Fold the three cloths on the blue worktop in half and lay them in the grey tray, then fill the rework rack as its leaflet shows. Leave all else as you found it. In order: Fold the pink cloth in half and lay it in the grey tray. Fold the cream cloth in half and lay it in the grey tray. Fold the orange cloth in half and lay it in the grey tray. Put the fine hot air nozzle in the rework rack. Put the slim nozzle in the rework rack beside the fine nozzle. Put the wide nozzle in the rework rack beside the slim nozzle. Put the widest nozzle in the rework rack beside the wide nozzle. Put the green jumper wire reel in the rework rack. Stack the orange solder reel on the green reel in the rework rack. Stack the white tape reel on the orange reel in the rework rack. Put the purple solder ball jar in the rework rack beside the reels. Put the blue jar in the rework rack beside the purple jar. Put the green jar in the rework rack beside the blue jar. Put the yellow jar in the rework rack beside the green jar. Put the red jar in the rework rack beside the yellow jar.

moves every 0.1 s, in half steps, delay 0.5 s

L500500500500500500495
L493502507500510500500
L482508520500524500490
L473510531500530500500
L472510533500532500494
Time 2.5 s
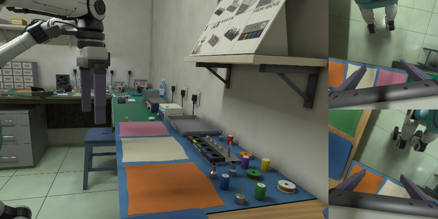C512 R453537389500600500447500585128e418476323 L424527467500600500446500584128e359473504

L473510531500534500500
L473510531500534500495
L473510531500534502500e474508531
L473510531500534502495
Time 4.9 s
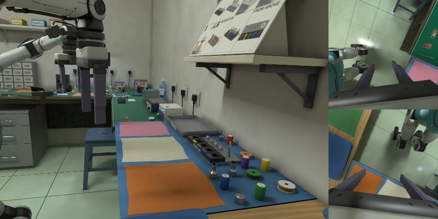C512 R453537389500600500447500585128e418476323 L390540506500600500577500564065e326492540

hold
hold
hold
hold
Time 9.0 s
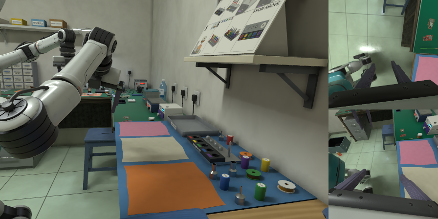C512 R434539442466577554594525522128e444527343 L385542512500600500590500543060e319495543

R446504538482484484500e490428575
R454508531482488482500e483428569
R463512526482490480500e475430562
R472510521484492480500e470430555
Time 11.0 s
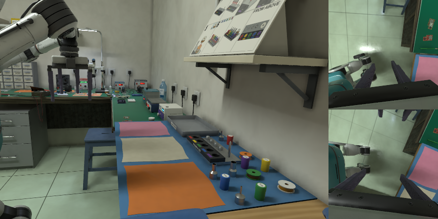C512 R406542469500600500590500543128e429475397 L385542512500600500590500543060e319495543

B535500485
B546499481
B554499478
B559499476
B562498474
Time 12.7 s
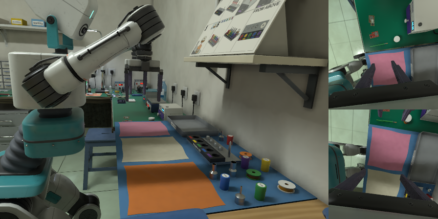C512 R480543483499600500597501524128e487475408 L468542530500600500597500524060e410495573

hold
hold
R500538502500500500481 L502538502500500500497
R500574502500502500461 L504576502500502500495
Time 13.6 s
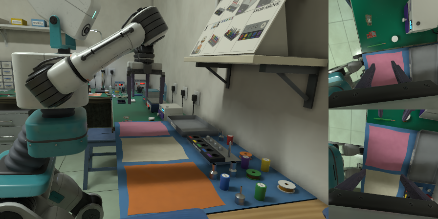C512 R480551483500600500597500523127e490478409 L469550530500600500597500523060e411499575

R500548500500502500500 L502548502
R500540500 L500540500
R500534500 L500534500
R500528500e502506502 L500528500
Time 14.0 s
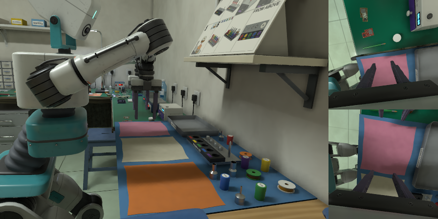C512 R481566484500600500598500522050e493484411 L470566531500600500598500522050e411505576

R500522500 L500522500
R500512500 L498514498
R500504500 L500504500
hold
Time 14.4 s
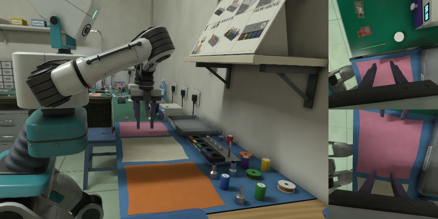C512 R481575484500600499598501521051e494489413 L470576531499600500598500522050e411509577

R500500500
hold
R500504500 L500504500
R500506500 L500506500
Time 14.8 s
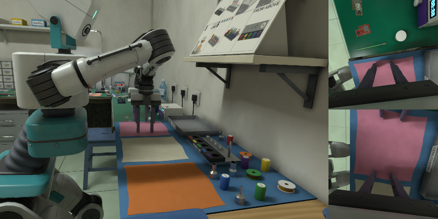C512 R481579484500600500598500521051e494489413 L470579531500600500598500522050e411510577

R500508500 L500508500
R500508500 L500510500
R500510500 L500510500
R500508500 L500508500
R500504500
hold
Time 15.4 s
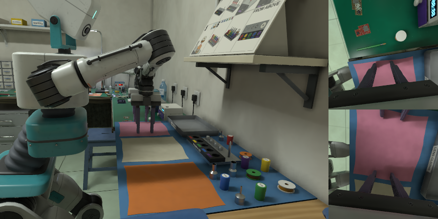C512 R481580484500600500598500521051e494490413 L470579531500600500598500522050e411510577

hold
R500502500500500500491 L500504500500502500492
hold
L500502500500500500500
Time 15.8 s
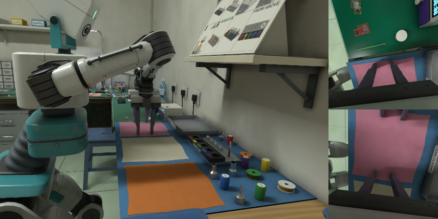C512 R481581484500600500598500521051e495490414 L470581531500600500598500522050e411511577

hold
hold
hold
R500502500500500500493 L500504500500500500493
hold
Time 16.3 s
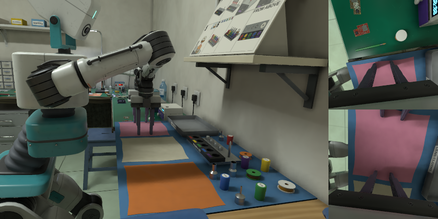C512 R481581484500600500598500521042e494490414 L470581531500600500598500521050e411511577

hold
hold
R500502500500500500493 L500502500500500500492
hold
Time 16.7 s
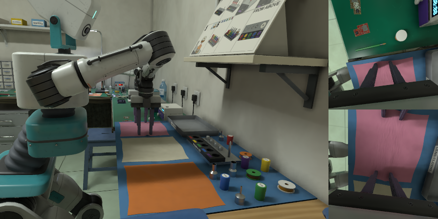C512 R481581484500600500598500521035e494490414 L470581531500600500598500521035e411511577

hold
hold
R502502500500500500492 L500504500500500500493
hold
hold
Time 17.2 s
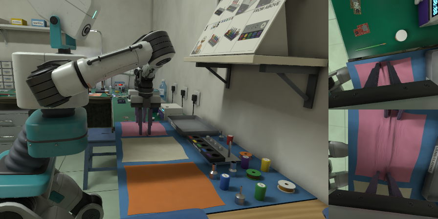C512 R480581484500600500598500521028e494490414 L470581531500600500598500521028e411511577

hold
R500502500500500500493 L500502500500500500493
hold
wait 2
R500502500500500500495 L500504500500500500494
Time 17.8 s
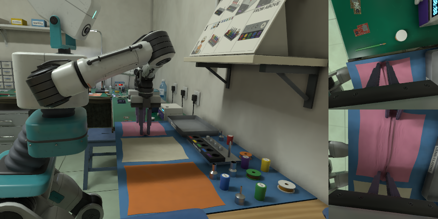C512 R481581484500600500598500521020e494490414 L470581531500600500598500521021e411511577

hold
hold
hold
R502502500500500500495 L500504500500500502495
hold
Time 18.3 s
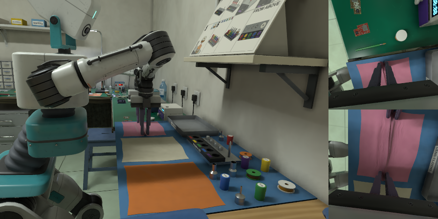C512 R480581484500600500598500521007e494490414 L470581531500600500598500521007e411511577

hold
hold
hold
hold
hold
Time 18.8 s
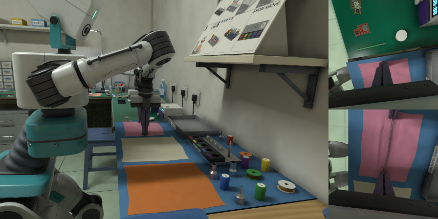C512 R480581484500600500598500522002e494490414 L470581531500600500598500522002e411511577

hold
R502484500 L500486500
R502466500 L500468500
R500456500 L500456500e496478500
R498456500 L500456502e498478498
R500458500 L500458500500500500500e498480498
R500458500 L500456500
R500458500 L502456500
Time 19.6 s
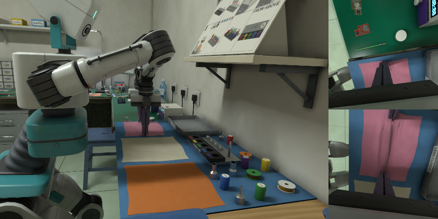C512 R481578484500600500598500521002e494489413 L470578531500600500598500521002e411510577

R500456500 L502456500500500500500
R506452499501500492500 L506452501503500490500
R514448500504498482500 L510450499504498482500
R520446498505498476500 L516448500504498478500
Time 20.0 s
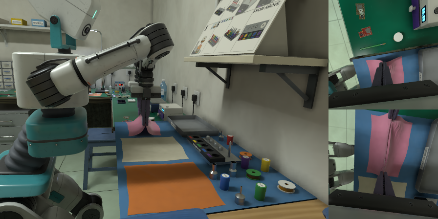C512 R481568484500600500598500521002e493485411 L470568531500600500598500521002e410505577

R524450499505500476500 L522448498504498478500
R528458499504498478500e477464486 L526456499506498479500
R530466499506498479500 L528466499507498477500e490484499
R532476501507500475500 L530476499507500475500e486490502
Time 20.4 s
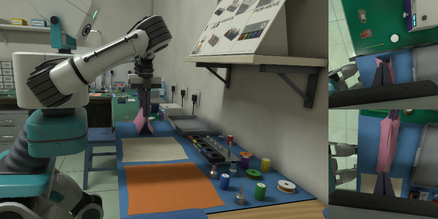C512 R482557484507600501597493522002e490479409 L472557531507600502597493522002e409502576

R534484502507500471500 L532484501507500473500e485500504
R536488504507500469500 L536490504507500471500e483504506
R540488504507500469500 L538490504507500469500
R542490502505500470500 L542490504507500469500
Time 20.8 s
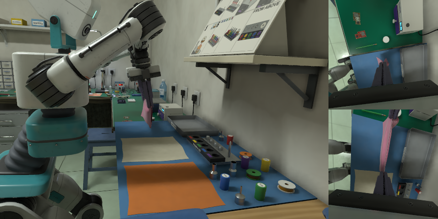C512 R488548483523597506594476522002e485471406 L477548531524597506594476523002e407499576

R544492505507500471500 L546490505507500471500
R548492505507500469500 L548492507507500471500
R546492505507500471500 L546494507507500471500
R528496505504500482500 L528496503504500482500
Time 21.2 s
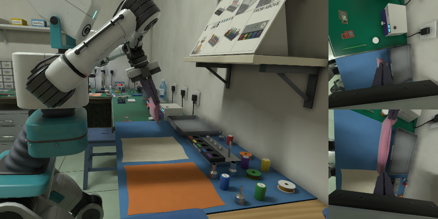C512 R496545484545589511586454520002e481466406 L485545531544589511586454521002e404499577

hold
hold
hold
hold
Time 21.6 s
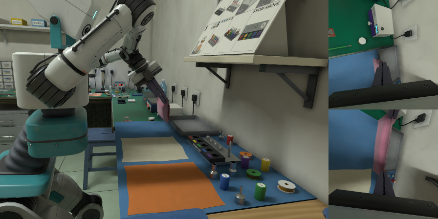C512 R506543485563576515574435517002e479464407 L495543532563576516574435518002e403502578

hold
L498500502500500498500
hold
hold
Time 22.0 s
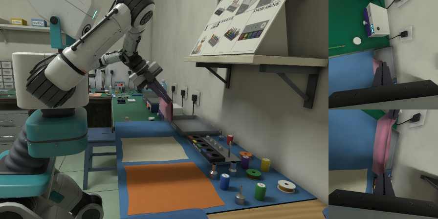C512 R507543485565574515572433517002e478464407 L496543532565575516573433518002e403502578

hold
hold
L500500500
hold
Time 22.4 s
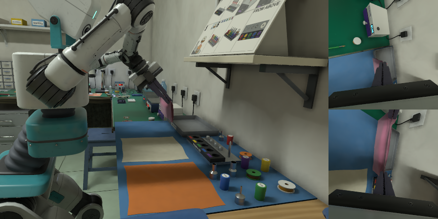C512 R507543485565574515572433517002e478464407 L496543533565574516572433517002e403502578

hold
hold
hold
hold
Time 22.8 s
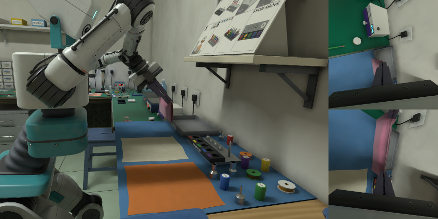C512 R507543485565574515572433517002e478464407 L496543533565574516572433517002e403502578

hold
hold
hold
hold
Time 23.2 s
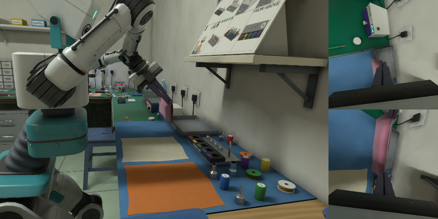C512 R507543485565574515572433517002e478464407 L496543533565574516572433517002e403502578

R506500501 L506500501
R529500507503500494500 L529502507503500494500
R557502514503500488500 L555504514503500488500
R567504515503500486500 L567504517503500486500
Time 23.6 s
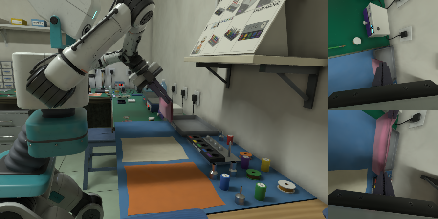C512 R507543485565574515572433517002e478464407 L496543533565574516572433517002e403502578

R567504515504500484500e507510511 L567502517504500484500
R563504515504498484500e505510513 L565502515504500484500
R561504517504498484500 L561504515504500484500
R561504515504500484500 L559504514504500484500e519512496
R559506514503500486500 L559506514504500484500e519506494
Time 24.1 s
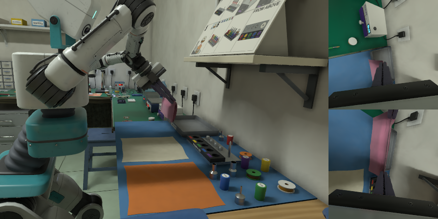C512 R515543487569571516569429516002e480466408 L504543534569571517569429517002e407504577

R557508514503500490500 L557506514503502488500e521506492
R555510514 L557508514e527508489
R553510514 L555512514500500498500
R551512512500500498500 L551512514
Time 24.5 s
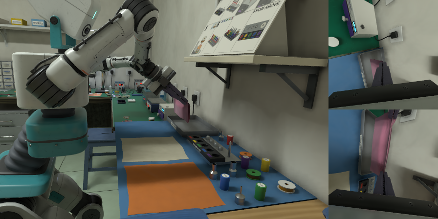C512 R529544490576562518560421515002e482469412 L518544538576562519561422515002e412507576

R545514511500498496500 L543512511500500496500
R537514510 L537514508
R529514507502500498500 L529514507
R522516504 L522516504
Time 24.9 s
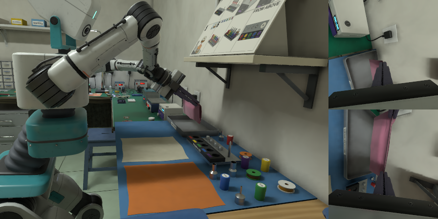C512 R542546493580557518556418513002e485474414 L530546541580557519556418513002e418508574

R518516504 L517518506
R516518504 L516518504
R512520503 L512520503
R506520503 L506518503
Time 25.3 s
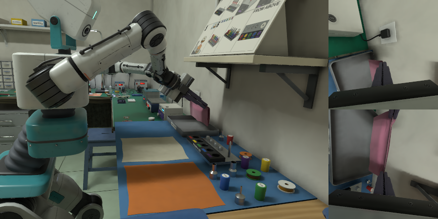C512 R551549496581556519555417513002e488479416 L540549543581556519554417513002e423510571

R502512500 L502510502
L500504500
hold
hold
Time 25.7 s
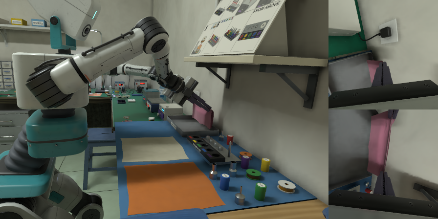C512 R555553496581556519554417513002e489483417 L544553544581556519554417513002e425512570

hold
hold
hold
hold
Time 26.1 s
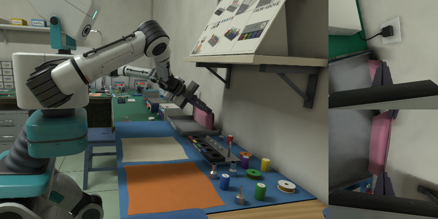C512 R556555497581556519554417513002e490483417 L544555544581556519554417513002e425513570

hold
hold
hold
hold
